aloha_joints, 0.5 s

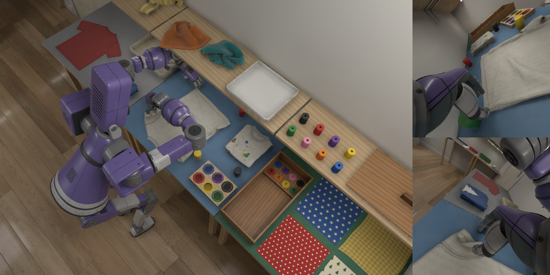R joints 120 9 -101 103 77 -41 12, 398 181 816, 0 4 -100, 7 100 4, 34, tips 15 22 125, 21 71 126, 4 71 126, -12 72 122. L joints 110 30 -80 43 116 -65 -74, 675 182 792, 7 -2 -100, -27 96 -4, 34, tips 15 -22 124, 21 -71 125, 4 -71 125, -13 -72 122. Torso joints 319. Base. Camera -7 -773 2353, 30 36 -88, 78 -62 1
[1.922, 0.522, -1.402, 0.748, 2.024, -1.126, -1.283, 0.36, 0.015, -0.022, 0.124, 0.021, -0.071, 0.125, 0.004, -0.071, 0.125, -0.013, -0.072, 0.122, 2.100, 0.165, -1.755, 1.790, 1.344, -0.720, 0.205, 0.36, 0.015, 0.022, 0.125, 0.021, 0.071, 0.126, 0.004, 0.071, 0.126, -0.012, 0.072, 0.122, 0.319, 0.000, 0.000, 0.000]

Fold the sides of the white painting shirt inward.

[1.919, 0.286, -1.316, 0.243, 2.037, -1.319, -1.581, 0.36, 0.015, -0.022, 0.125, 0.021, -0.071, 0.125, 0.004, -0.070, 0.125, -0.013, -0.072, 0.122, 2.019, 0.129, -1.798, 1.789, 1.210, -0.683, 0.269, 0.36, 0.015, 0.022, 0.125, 0.021, 0.071, 0.126, 0.004, 0.071, 0.125, -0.012, 0.072, 0.122, 0.320, 0.000, 0.000, 0.000]
